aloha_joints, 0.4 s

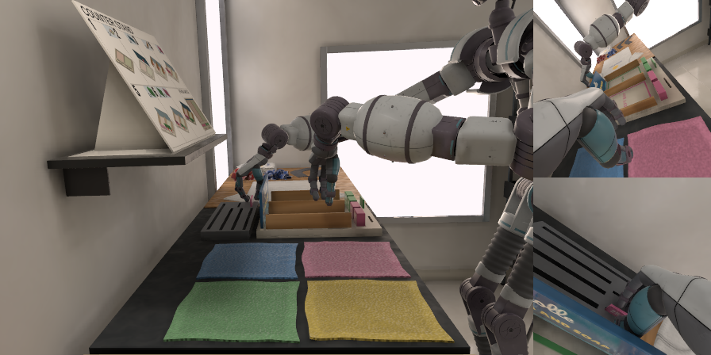R joints 73 29 -61 68 41 -62 37, 899 -195 65, -8 -1 -100, 100 0 -8, 16, tips 21 40 153, 30 76 155, 6 77 154. L joints 57 55 -43 102 90 -71 -44, 644 253 164, 1 1 -100, -25 97 0, 47, tips 21 -24 153, 30 -91 155, 5 -92 155. Torso joints 528. Base. Camera 724 1413 434, 7 -98 -18, -100 -6 -4
[0.991, 0.953, -0.744, 1.779, 1.563, -1.240, -0.762, 0.39, 0.021, -0.024, 0.153, 0.030, -0.091, 0.155, 0.005, -0.092, 0.155, 1.272, 0.514, -1.064, 1.191, 0.711, -1.088, 0.639, 0.14, 0.021, 0.040, 0.153, 0.030, 0.076, 0.155, 0.006, 0.077, 0.154, 0.528, 0.000, 0.000, 0.000]

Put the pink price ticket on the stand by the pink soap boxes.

[0.991, 0.953, -0.744, 1.779, 1.563, -1.240, -0.762, 0.40, 0.021, -0.024, 0.153, 0.030, -0.092, 0.155, 0.005, -0.092, 0.155, 1.272, 0.514, -1.064, 1.192, 0.711, -1.088, 0.639, 0.04, 0.021, 0.045, 0.153, 0.030, 0.069, 0.155, 0.006, 0.072, 0.154, 0.528, 0.000, 0.000, 0.000]
